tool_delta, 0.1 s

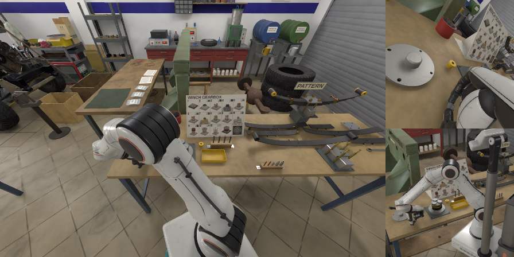R -277 709 446, 6 100 -6, 70 0 72, 3, tips 25 49 154, 26 82 156, 9 64 90, -14 60 81, -31 59 73. Base. Camera 720, 0 69 73, 100 0 0

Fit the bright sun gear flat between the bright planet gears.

R499500500500484500498t500504498i500496498r499501499l500500500
